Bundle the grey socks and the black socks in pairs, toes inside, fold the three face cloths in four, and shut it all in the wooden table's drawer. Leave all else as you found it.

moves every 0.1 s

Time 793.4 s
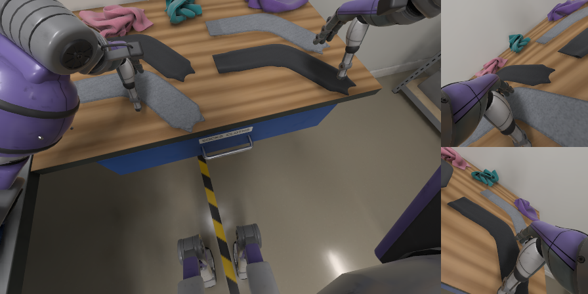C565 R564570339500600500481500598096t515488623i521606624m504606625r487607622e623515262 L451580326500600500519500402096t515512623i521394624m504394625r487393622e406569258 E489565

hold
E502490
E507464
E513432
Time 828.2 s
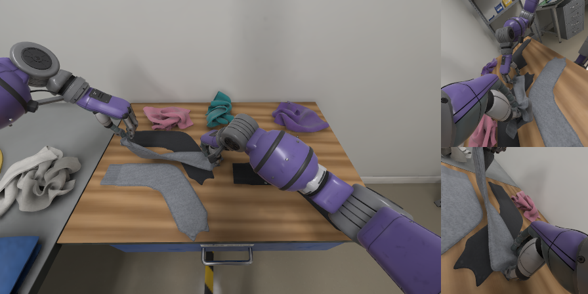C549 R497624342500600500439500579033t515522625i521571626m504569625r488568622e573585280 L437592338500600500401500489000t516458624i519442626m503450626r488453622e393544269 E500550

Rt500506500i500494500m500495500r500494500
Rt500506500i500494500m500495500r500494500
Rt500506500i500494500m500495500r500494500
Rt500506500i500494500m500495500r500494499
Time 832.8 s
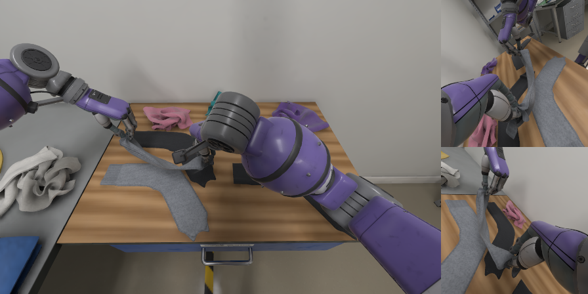C549 R494594319499600500460499592000t515538626i523551626m504551626r488547622e568583283 L436593338500600500401500489000t516458624i519442626m503450626r488453622e393545269 E500550

R500503474499509499500 L499506498
R500504476499507499500 L499506499
R500504481500506500500 L499505499
R500504486500505500500 L500503499
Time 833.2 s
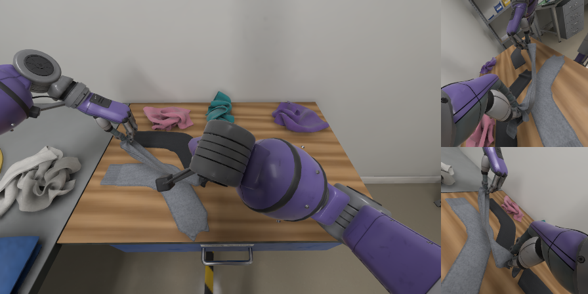C549 R494595309500600500471500596000t515538626i523551626m504551626r488547622e566587280 L436596338500600500401500489000t516458624i519442626m503450626r488453622e393546268 E500550

R500502492
hold
hold
hold
hold
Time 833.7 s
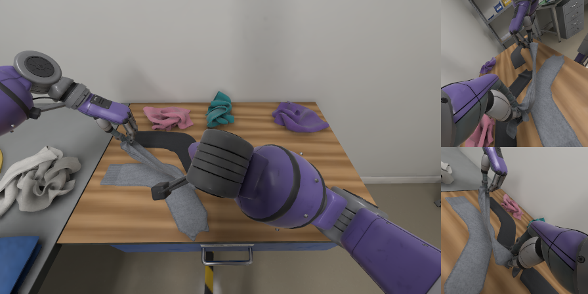C549 R494596307500600500473500596000t515538626i523551626m504551626r488547622e565587279 L436596338500600500401500489000t516458624i519442626m503450626r488453622e393546268 E500550

R502501505 L502500504500501500500
R505501510500499500500 L505501509
R508502514 L508502515500501500500
R509503516500499500500 L509503517500501500500e512500516
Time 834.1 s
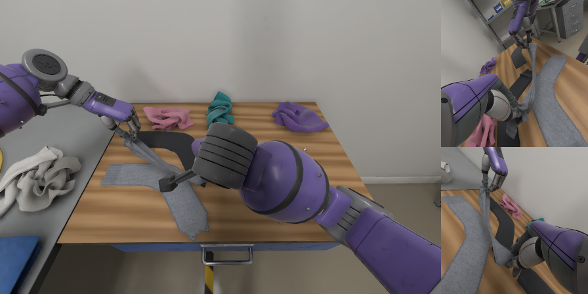C549 R496596310500600500472500596000t515538626i523551626m504551626r488547622e567587280 L438596341500600500400500491000t516458624i519442626m503450626r488453622e396547272 E500550

R508504515500498500500e513495501 L509504515501502500500
R507506512500498500500e513496500 L506506511
R504510506 L503511506500501500500
R501515501500499500500 L501515501
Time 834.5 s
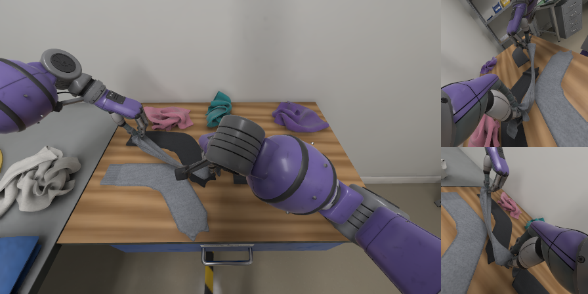C549 R499599315500600500470500595000t515538626i523551626m504551626r488547622e572586279 L441599346500600500400500493000t516458624i519442626m503450625r488453622e400547277 E500550

R499518498 L499517499
R498518497 L498518497
R496517493 L496517493
R494515489 L494515489
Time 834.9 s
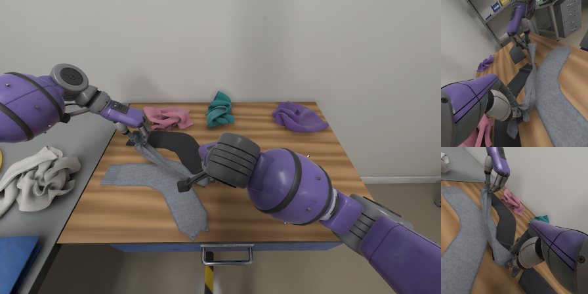C549 R498607314500600500469500595000t515538626i523551626m504551626r488547622e573589275 L440607345500600500400500493000t517458624i519442626m503450625r488453622e400550276 E500550

R492513486 L493513486
R492513485 L492513485
R493512487 L492513486
R493512487 L493512487
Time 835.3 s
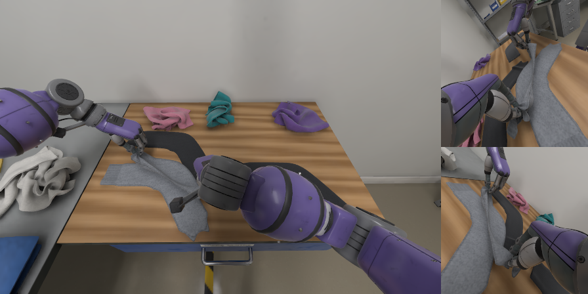C549 R495612308500600500469500595000t515538626i523551626m504551626r488547622e572592272 L437613339500600500400500493000t517458624i519442626m503450625r488453622e396552270 E500550

R492512486 L493512486
R492512485 L492511486
R492511486 L492511486
R492511486e496504494 L492511486
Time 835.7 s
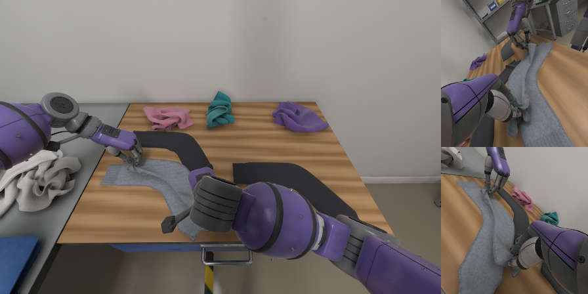C549 R491617302500600500469500595000t515538626i523551626m504551626r488547622e569595268 L433618332500600500400500493000t517458624i519442626m503450625r488453622e393553265 E500550

R493510487e497504495 L493510487
R494509489e497504495 L494508488
R495507491 L495507491
R496504493 L496504494
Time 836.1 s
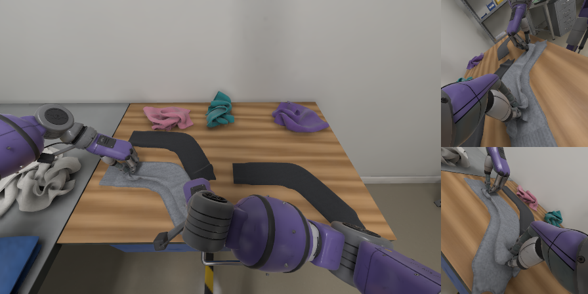C549 R489621297500600500469500595000t515538626i523551626m504551626r488547622e568597266 L431621327500600500400500493000t517458624i519442626m503450625r488453622e391553261 E500550

R498503496 L498502496
hold
L500501500
hold
hold
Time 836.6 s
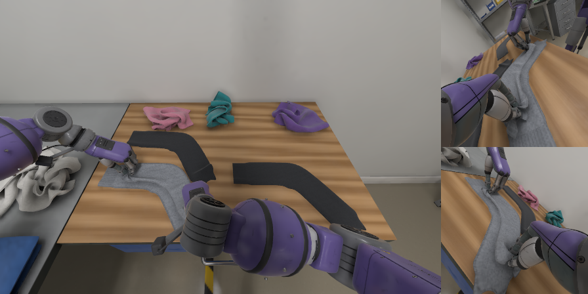C549 R488622296500600500469500595000t515538626i523551626m504551626r488547622e568597265 L430622327500600500400500493000t517458624i519442626m503450625r488453622e390553260 E500550

hold
R499500499500499500500 L499501498500501500500
R498500497500498500500 L498501496500502500500
R496501495500497500500 L497501494500503500500
R495501493500496500500 L496501493500503500500
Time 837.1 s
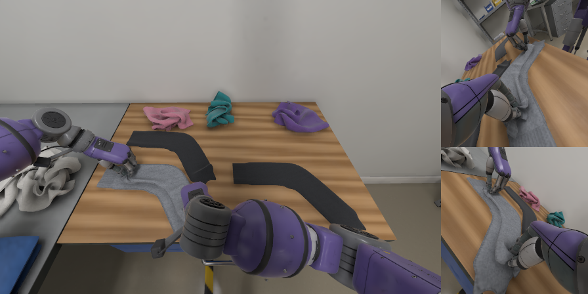C549 R487622294500600500467500594000t515538626i523551626m504551626r488547622e567597265 L430622325500600500400500496000t517458624i519442626m503450625r488453622e390553259 E500550

R496501494500496500500 L496501494500502500500
R497501496 L498501496500502500500
R499501498500499500500 L499501498
hold
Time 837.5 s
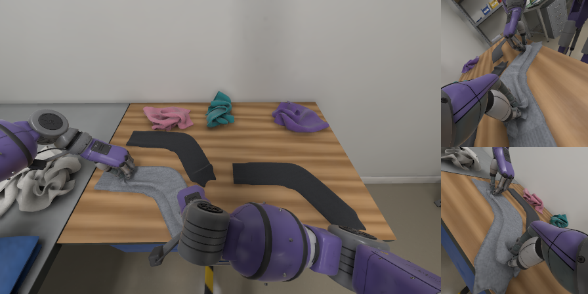C549 R486622292500600500463500593000t515538626i523551626m504551626r488547622e567598265 L428622323500600500400500499000t517458624i519442626m503450625r488453622e389553258 E500550

R500500500
hold
Lt504464480i501524490m502510494r500499500
R500500499t502515494i497495498m500501498r499508501 L499501500t502478489i501513495m501501498r499491501
R501500498t501493499i500513501m500511499r499520501 L497501500t499508499i502492499m500482501r499476502
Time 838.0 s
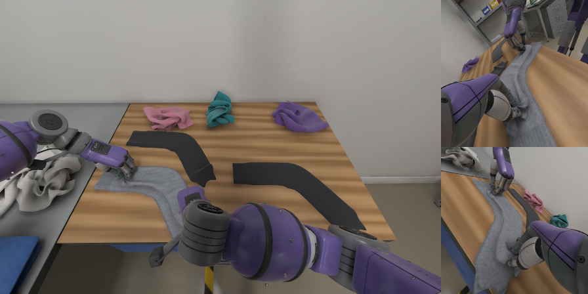C549 R486622292500600500463500593000t514539625i522553626m504553626r487552622e567598265 L428622323500600500400500499000t517457624i519440626m502448625r487448622e389553258 E500550

R501501497t500477499i499524500m500524500r499531501 L497501500t498530501i502482500m500472501r499467501
R501501497t501474499i499523499m501520499r501521500 L497500500t498535501i501477500m501472500r501478499
R501500497i498517498m500516499r501509498 L497500500t499525500m502482499
R501500497t500493500i499508499m500508500r501504498 L497500500t500509499i500493499m502491499r501495499
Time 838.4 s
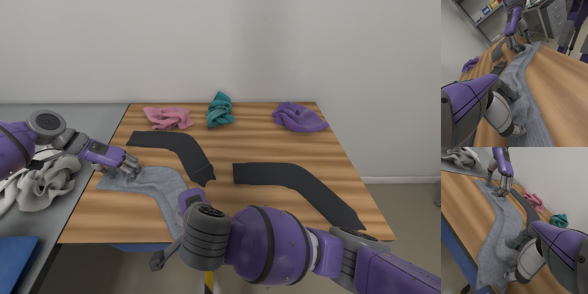C549 R487622291500600500463500593048t515514624i521578625m504577625r487576622e568598264 L427623323500600500400500499056t515489624i521418626m504418625r488421622e389553258 E500550

R501500497t500499500i500503500 L497500500t500501500m501498500r500496499
R501500497r500503500 L497500500
R501500497 L497500500m500501500
R501500497 L496500500
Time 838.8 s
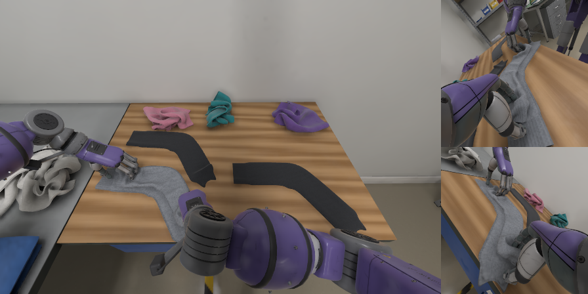C549 R487623290500600500463500593050t515514624i521580625m504580625r488580621e568598264 L425623323500600500400500499057t515489625i521418625m504417625r487417621e389553258 E500550

R501500497 L496500500
R501500497 L497500500e499496501
R502500497 L497500500
R502500497 L496500500
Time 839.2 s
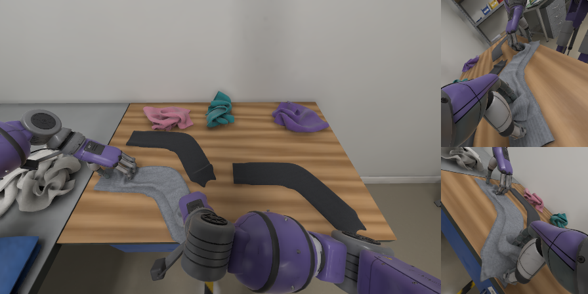C549 R488622288500600500463500593050t515514624i521580625m504580625r488580621e569598263 L424622323500600500400500499057t515489625i521418625m504417625r487417621e389551258 E500550

R501500497 L497500500
R501500497 L497500500
R501500497 L497500500
R501500498 L497500500
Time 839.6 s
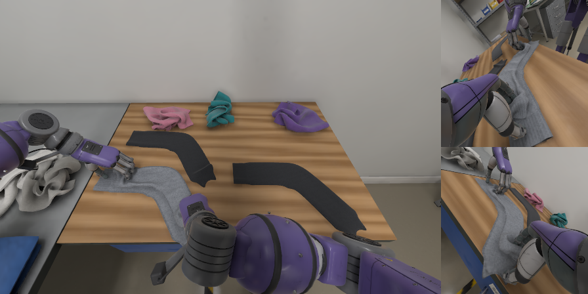C549 R488622287500600500463500593050t515514624i521580625m504580625r488580621e569599262 L423622323500600500400500499057t515489625i521418625m504417625r487417621e388551258 E500550

L497500500
L497500500
hold
L499500500
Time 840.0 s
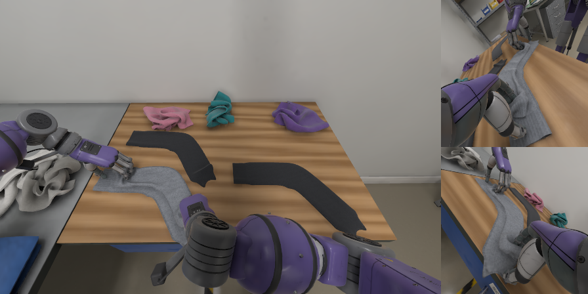C549 R488622287500600500463500593050t515514624i521580625m504580625r488580621e569599262 L422622323500600500400500499057t515489625i521418625m504417625r487417621e388551258 E500550

R500496500 L498497500
R500492500500499500500 L497493500
R500488500500498500500 L497488501
R501485501500498500500e499495509 L496484501
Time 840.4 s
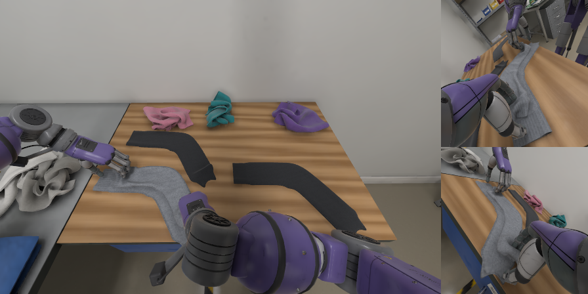C549 R488618287500600500461500592050t515514624i521579625m504580625r488580621e568598263 L420619323500600500400500499057t515489625i521418625m504417625r487417621e388550257 E500550

R502482502500497500500 L496481501500499500500
R503480502500495500500 L497480501500498500500
R505480503500494500500 L497479502500497500500
R507480504500494500500 L497479503500496500500
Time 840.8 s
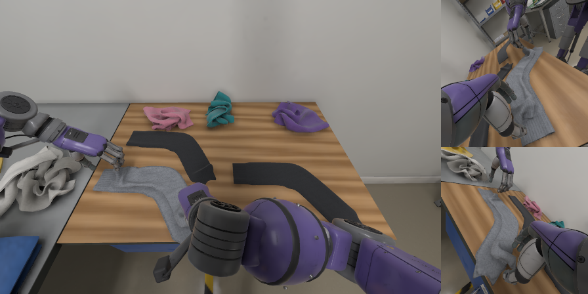C549 R490610288500600500454500589050t515514624i521579625m504580625r488580621e569596267 L419610324500600500400500495057t515489625i521418625m504417625r487417621e386547256 E500550

R508482504500494500500 L498481503499496500500
R508485504500494500500 L499482503500497500500
R506489504500496500500 L500486503500498500500
R504492503500497500500 L500491502500498500500
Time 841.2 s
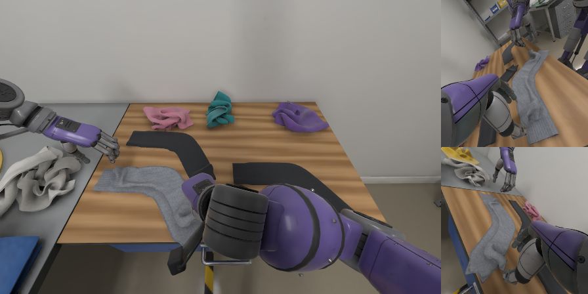C549 R493604290500600500448499585050t515514624i521579625m504580625r488580621e572593271 L418603325500600500400500491057t515489625i521418625m504417625r487417621e385545255 E500550

R503496501 L500496502
hold
R500500500 L500500500
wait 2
R497501500t500497500i500503500m500502500r500503500
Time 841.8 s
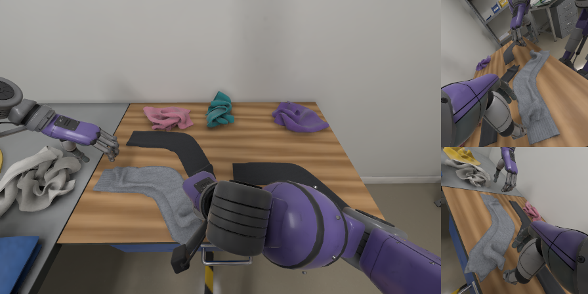C549 R494603290500600500447500585050t515514624i521579625m504580625r488580621e572592271 L418602325500600500401500490057t515489625i521418625m504417625r487417621e385544255 E500550

R493503499t500494500i500506500m500506500r500506500
R489505498m500505500
R487506498501501501500
R486507498e490502501
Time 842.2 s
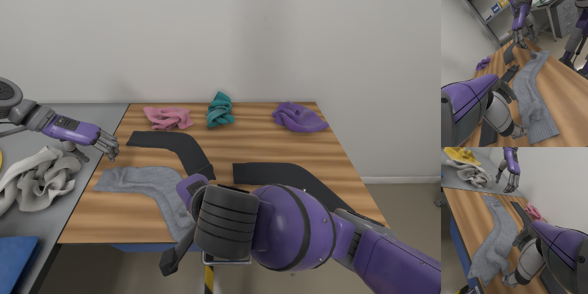C549 R489605289499600501448499585061t515509624i521585625m504585625r488585621e569594271 L418602325500600500401500490057t515489625i521418625m504417625r487417621e385544255 E500550

R486509498
R487511498501500500500
R489511499501501501500
R492512499501501501500
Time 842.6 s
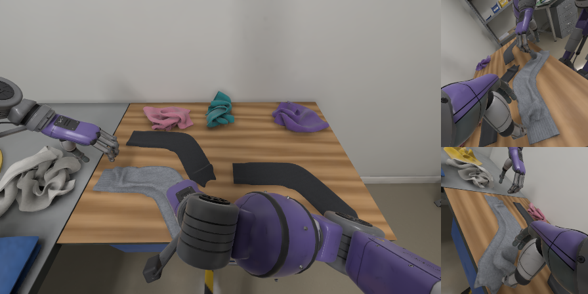C549 R484609289499600502448498586061t515509624i521585625m504585625r488586621e565595270 L418602325500600500401500490057t515489625i521418625m504417625r487417621e385544255 E500550

R495513499
R496514500
R497515500
R499517500
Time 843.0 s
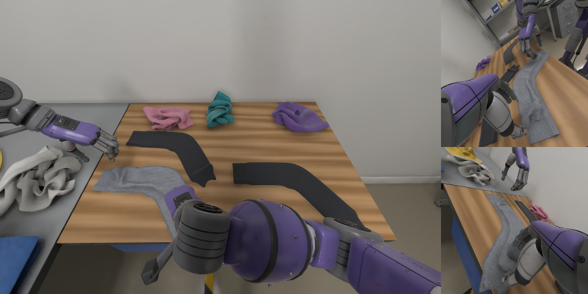C549 R482615288499600503449497586061t515509624i521585625m504585625r488586621e565596268 L418602325500600500401500490057t515489625i521418625m504417625r487417621e385544255 E500550

R499517500
R499515500
R500513500
R501510500e505499499
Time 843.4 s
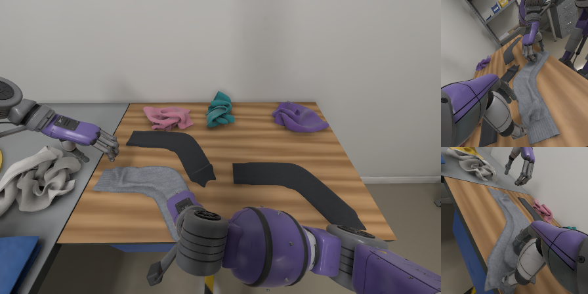C549 R481622288499600502449497586061t515509624i521585625m504585625r488586621e567598265 L418602325500600500401500490057t515489625i521418625m504417625r487417621e385544255 E500550

R500507500
hold
R500502500
R500502500500500500500
hold
Rm500501500
hold
Rt500507500i500495500m500495500r500495500
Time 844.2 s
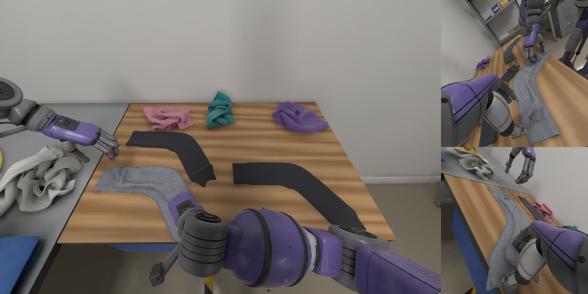C549 R481624289498600503449497586062t515508624i521585625m504585625r488586621e568597265 L418602325500600500401500490057t515489625i521418625m504417625r487417621e385544255 E500550

R500502501t500506500
R499502502t500506500i500495500m500495500r500495500
R499502502t500505500i500495500m500495500r500495500
R499502502i500495500m500495500r500495500
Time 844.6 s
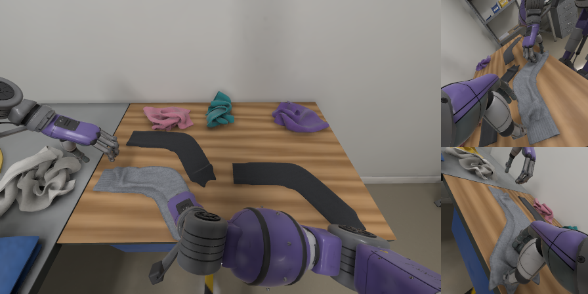C549 R481624289498600503449497586051t515513624i521580625m504580625r488579622e568597265 L418602325500600500401500490057t515489625i521418625m504417625r487417621e385544255 E500550

R499502502t500504500i500495500m500495500r500495500
Rt500504500i500495500m500495500r500495500
R500502501t500504500i500495500m500495500r500495500
R499502502t500504500i500495500m500496500r500495500
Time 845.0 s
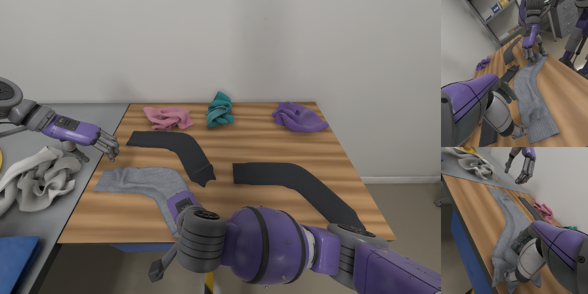C549 R481624290498600503449496586042t515517624i521575626m504574625r488573622e567597266 L418602325500600500401500490057t515489625i521418625m504417625r487417621e385544255 E500550

R499502502t500504500i500494500m500496500r500495500
Rt500504500i500494500m500496500r500495500
R500502501t500504500i500494499m500496500r500495500
R499502502t500504500i500494499m500496500r500495500
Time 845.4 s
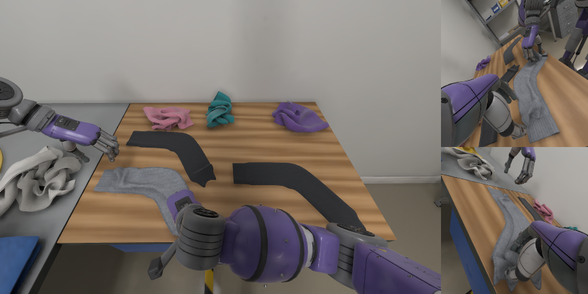C549 R480624291498600503449496586033t515521624i521569625m504569625r488566622e567597266 L418602325500600500401500490057t515489625i521418625m504417625r487417621e385544255 E500550

Rt500504500i500495500m500496500r500495500
R500502501t500504500m500496500r500495500
R500502501t500504500i500496500m500496500r500495500
R499502501t500505500i500494500m500496501r500495500
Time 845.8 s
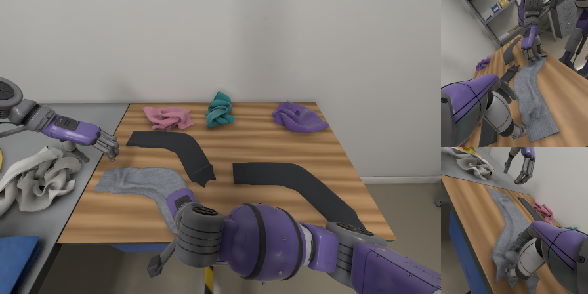C549 R480624291498600503449496586024t515525624i521564625m504564625r488560622e566597266 L418602325500600500401500490057t515489625i521418625m504417625r487417621e385544255 E500550

R499502501t500505500m500496501r500495500
R500502501t500505500i500494500m500496500r500495500
R500503501t500505500i500494500m500495500r500495500
R500503501t500505500i500493500m500495500r500495500
